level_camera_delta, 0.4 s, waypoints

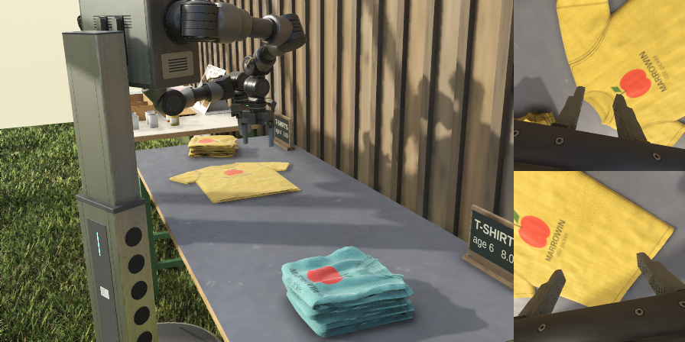R -12 511 2049, 0 100 0, 86 1 -50, 100. L -63 511 2246, 8 100 3, -51 7 -86, 40. Base. Camera 673, -1 29 96, 100 3 0

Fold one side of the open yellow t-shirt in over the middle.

R538473451502536502472 L500500500
